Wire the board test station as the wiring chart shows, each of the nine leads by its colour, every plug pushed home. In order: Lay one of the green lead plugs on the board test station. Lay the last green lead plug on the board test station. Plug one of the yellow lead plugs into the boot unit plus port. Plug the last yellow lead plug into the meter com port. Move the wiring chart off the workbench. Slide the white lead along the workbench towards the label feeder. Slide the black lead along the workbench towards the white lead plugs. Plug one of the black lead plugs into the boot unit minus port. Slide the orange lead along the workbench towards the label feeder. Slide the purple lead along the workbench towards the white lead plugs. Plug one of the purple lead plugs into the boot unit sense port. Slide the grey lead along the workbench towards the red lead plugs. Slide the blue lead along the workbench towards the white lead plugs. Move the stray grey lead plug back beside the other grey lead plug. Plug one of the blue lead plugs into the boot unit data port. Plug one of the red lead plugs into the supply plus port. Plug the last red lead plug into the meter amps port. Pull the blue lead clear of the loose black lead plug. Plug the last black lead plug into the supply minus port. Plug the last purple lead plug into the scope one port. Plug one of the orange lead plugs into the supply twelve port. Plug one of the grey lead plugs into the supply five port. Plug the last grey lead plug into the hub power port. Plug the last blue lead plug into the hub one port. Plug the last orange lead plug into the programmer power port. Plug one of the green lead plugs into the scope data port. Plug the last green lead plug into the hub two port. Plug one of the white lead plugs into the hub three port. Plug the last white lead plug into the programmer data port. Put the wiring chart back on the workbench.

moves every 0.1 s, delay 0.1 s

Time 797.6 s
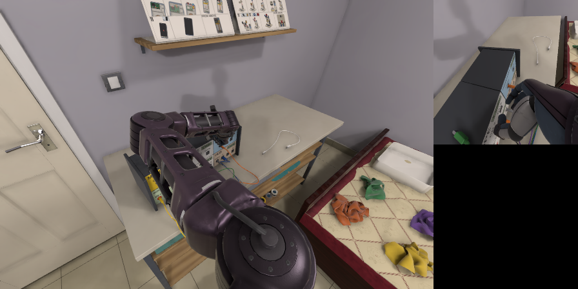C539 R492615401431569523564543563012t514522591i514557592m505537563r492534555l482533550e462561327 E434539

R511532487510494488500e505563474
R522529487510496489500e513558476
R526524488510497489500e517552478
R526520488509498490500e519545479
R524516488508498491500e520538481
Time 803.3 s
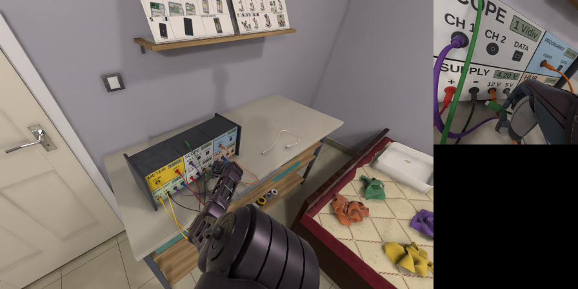C539 R495663396462592511493485599003t514525591i516545592m505537562r492534556l482533550e493620306 E434539

Ri500499500
Rt501508497i501494496m500500499r500500499l500500499
Rt502516492i503488491m500500497r500500497l500500498
Rt503520489i504484487
Rt503520489m500500497l501500498
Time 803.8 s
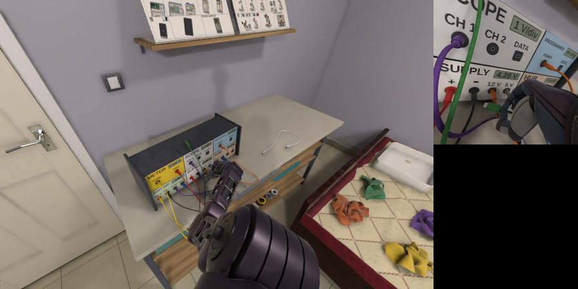C539 R495663396462592511493485599000t514528590i516541590m505537560r492534554l482533549e493620306 E434539

Ri504484487m500500497r500500498l501501498
Rt503520489r500500498
R501496499m500500497r500500498l500500498
R502490499r500500498l500500498
R503485498500502501500
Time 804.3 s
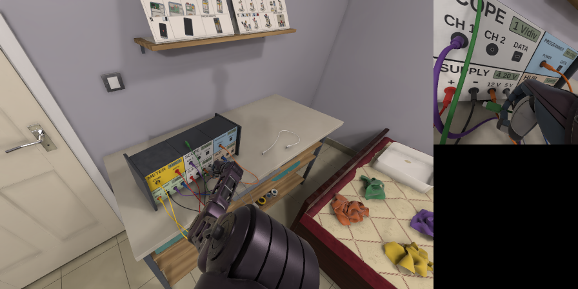C539 R495661396462592511493485599000t514529590i516541591m506537556r492534551l482534546e493620306 E434539

R504485498499507502500t503520488i504483486m500500498r500500498l500500498
R504487497498512503500
R504488497497514503500
R504488497497515503500m500501498r500501499l500501499
R504487498497515503500
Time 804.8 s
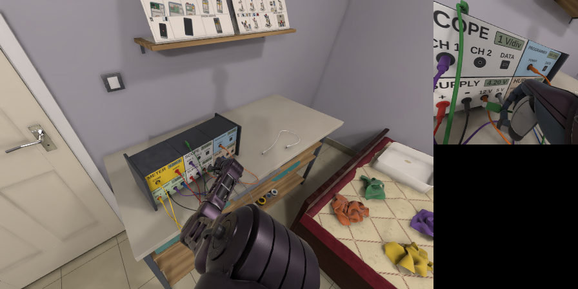C539 R497655395461591515509488599000t514529590i516541591m506537554r492534549l482534544e489619304 E434539

R504488498497515503500
R504489499497516503500e480488503
R503491500497517503500r499501499
R502491501497518504500
R503492501496518504500
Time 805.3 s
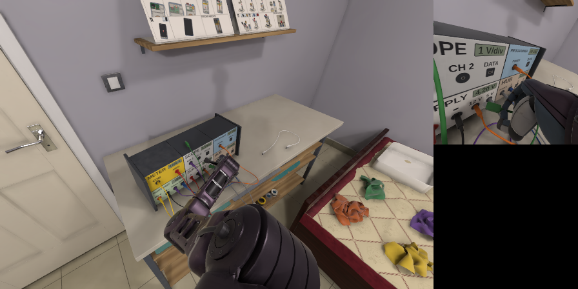C539 R499651395461589521536494593000t514529590i516541591m506538552r492535548l482535543e479615305 E434539

R503491501496518504500
R503491500496518503500
R503491500497518503500
R501491501497517503500
R499490502497516504500
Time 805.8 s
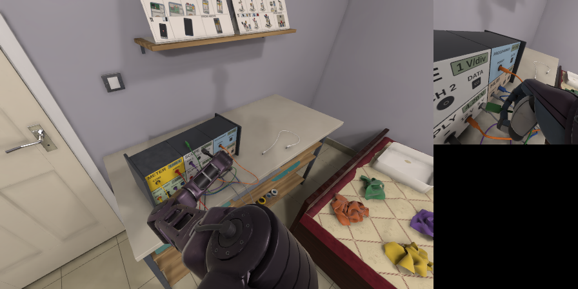C539 R501646396462588528565503576000t514529591i517540591m506538552r491535547l482535543e468605308 E434539

R497489504497515503500
R497489504497515503500
R496490504498512502500
R496494504499507501500
R496498504
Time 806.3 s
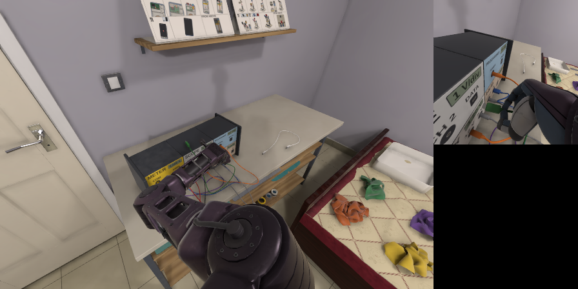C539 R500642398464588532579510561000t514529591i517540591m506538552r491535547l482535543e463596311 E434539

R498499502
R499499500500500500500
hold
hold
hold
R499500500498504500500
